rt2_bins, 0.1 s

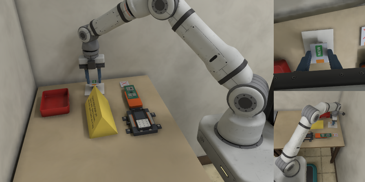R 538 -434 49, 0 0 -100, -100 9 0, 41. Base. Camera 556 569 558, -19 -85 -50, -98 22 -1

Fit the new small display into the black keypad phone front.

0 124 136 141 128 128 128 166 128 128 128
